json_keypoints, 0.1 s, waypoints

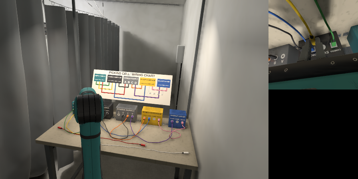R 642 104 83, 48 -16 -87, 30 95 -1, 12. Base. Camera -642 -194 721, 95 -1 -31, 0 -100 3
{"arm": {"points": [584.6, 122.7, 186.5, 636.7, 88.0, 82.8, 646.5, 119.0, 82.5]}, "base": [0.0, 0.0, 0.000]}

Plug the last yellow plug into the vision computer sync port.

{"arm": {"points": [615.9, 123.7, 176.1, 672.7, 101.4, 72.2, 676.7, 121.2, 72.2]}, "base": [-0.4, -0.3, 0.000]}
